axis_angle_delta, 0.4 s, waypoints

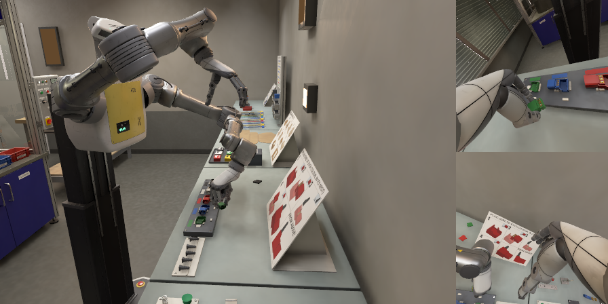R 541 -24 1334, 0 0 -100, 100 0 0, 104, tips 9 -10 133, 25 112 135, 7 113 135, -11 113 131. L 492 29 925, 0 0 -100, 65 76 1, 11, tips 15 -31 134, 16 -69 135, 7 -48 68, -11 -47 60. Base. Camera 878 -979 1475, -31 90 -30, 95 32 -3

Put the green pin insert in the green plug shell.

right position: 0.0 -0.1 0.0; rotation: 0.82 -0.56 0.11 0.1
left position: -5.1 -7.8 -0.1; rotation: 0.01 0.01 -1.00 30.8; gripper: 0.0; thumb: 0.2 -2.0 -0.6; index: 0.3 2.0 -0.7; middle: 0.0 0.0 0.0; ring: 0.0 0.1 0.0
base: 0.0 0.0 0.0
